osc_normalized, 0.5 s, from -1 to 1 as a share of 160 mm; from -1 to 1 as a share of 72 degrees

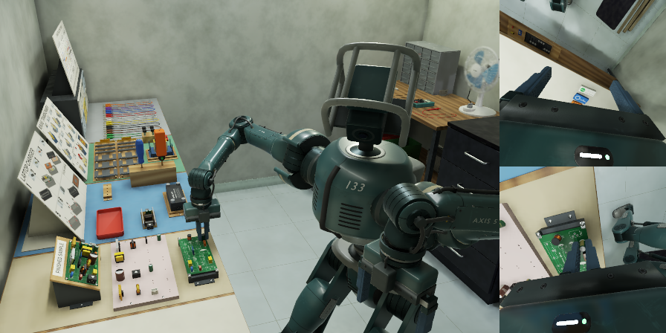R 308 -390 35, 0 0 -100, -96 29 0, 11. L 350 366 317, 0 0 -100, 0 100 0, 110. Base. Camera 869 710 865, -51 -75 -43, -83 56 0

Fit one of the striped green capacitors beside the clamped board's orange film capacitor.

[0.000, 0.000, -0.017, 0.000, 0.000, 0.000, 0.52, 0.000, 0.000, 0.000, 0.000, 0.000, 0.000, -1.00, 0.000, 0.000, 0.000]
